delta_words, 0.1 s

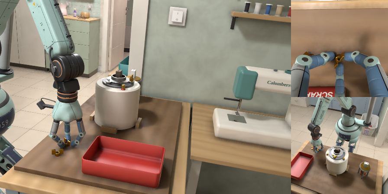R -209 464 748, 0 100 0, 66 0 75, 21, tips 0 -21 145, 15 10 145, -15 9 145. Base. Camera 494, 3 36 93, 100 -10 0

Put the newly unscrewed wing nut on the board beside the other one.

R right 1 up 25 away 1 open 4t500495501i507504501m494504500 B500500500
